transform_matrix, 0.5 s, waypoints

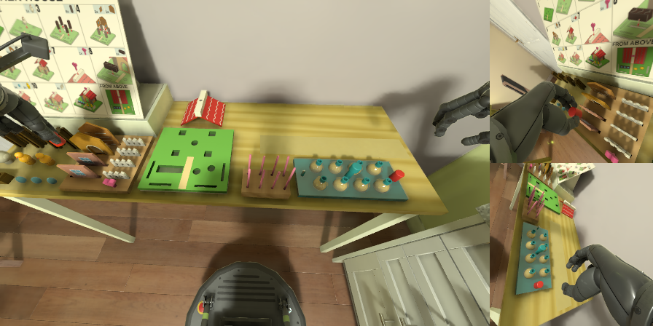R 411 -399 993, 16 -2 -99, 57 82 8, 31, tips 15 24 124, 23 69 125, 6 70 125, -10 40 66, -21 39 60. L 423 439 957, 0 0 -100, -55 -84 0, 15, tips 15 -33 124, 23 -63 125, 6 -62 125, -10 -43 56, -22 -42 51. Base. Camera 162 2 1239, 57 2 -82, 2 -100 0
right matrix: -0.807 0.567 0.164 0.411 0.572 0.820 -0.018 -0.399 -0.144 0.079 -0.986 0.993; gripper: 0.031; thumb: 0.015 0.024 0.124; index: 0.023 0.069 0.125; middle: 0.006 0.070 0.125; ring: -0.010 0.040 0.066; little: -0.021 0.039 0.060
left matrix: 0.835 -0.550 0.003 0.423 -0.550 -0.835 0.003 0.439 0.001 -0.004 -1.000 0.957; gripper: 0.015; thumb: 0.015 -0.033 0.124; index: 0.023 -0.063 0.125; middle: 0.006 -0.062 0.125; ring: -0.010 -0.043 0.056; little: -0.022 -0.042 0.051
base: 0.000 0.000 0.000

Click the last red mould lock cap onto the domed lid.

right matrix: -0.807 0.567 0.164 0.411 0.572 0.820 -0.018 -0.400 -0.144 0.079 -0.986 0.992; index: 0.023 0.070 0.125; little: -0.022 0.039 0.060
left matrix: 0.572 -0.820 0.001 0.424 -0.820 -0.572 -0.002 0.234 0.002 0.001 -1.000 0.966; gripper: 0.000; thumb: 0.016 -0.042 0.121; index: 0.022 -0.057 0.123; middle: 0.006 -0.057 0.123; ring: -0.010 -0.044 0.056; little: -0.021 -0.041 0.051
